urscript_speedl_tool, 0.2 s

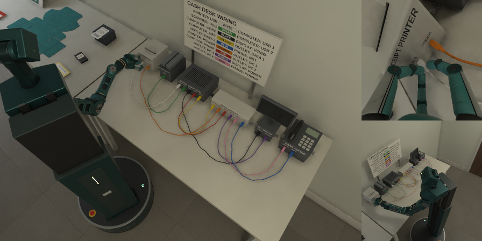R -304 1234 1228, 45 69 56, -43 72 -54, 13, tips 0 -3 143, 18 10 151, -17 10 151. Base. Camera 1292, -2 85 53, 100 3 0

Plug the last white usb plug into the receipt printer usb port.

speedl(in_tool([0.002, 0.028, -0.090, 0.00, 0.00, 0.00]), a=5)
rq_move(223)
set_thumb([0.000, -0.056, 0.035])
set_index([-0.007, -0.002, 0.006])
set_middle([0.005, -0.004, 0.005])
set_base([0.000, 0.000, 0.00])
